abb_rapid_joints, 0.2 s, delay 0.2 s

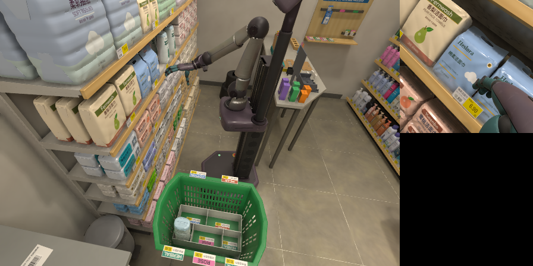R joints 32 -8 -7 135 92 46 -120, 431 -90 1109, 49 11 -87, 85 18 50, 96, tips 15 -30 112, 21 124 113, 4 124 114, -13 125 110, -29 120 90. Torso joints 683. Base. Camera 303 1001 1702, -2 -72 -69, -100 0 2
MoveAbsJ [32.5,-7.6,-7.0,135.1,92.2,45.8,-120.5], vmax, fine, tool0;
g_MoveTo 96.0;
Set_thumb [15.0,-30.2,112.5];
Set_index [21.3,123.9,112.6];
Set_middle [3.6,123.7,114.0];
Set_ring [-12.6,124.7,110.1];
Set_little [-29.2,119.5,89.9];
Set_torso [683.3];
Set_base [0.0,0.0,0.0];

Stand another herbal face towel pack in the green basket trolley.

MoveAbsJ [41.3,-2.7,-18.6,127.8,91.9,56.5,-121.9], vmax, fine, tool0;
Set_thumb [15.1,-33.5,109.6];
Set_index [21.4,126.5,109.8];
Set_middle [3.6,127.0,111.1];
Set_ring [-12.6,126.7,108.1];
Set_little [-29.5,122.0,86.3];
Set_base [0.1,0.0,0.0];
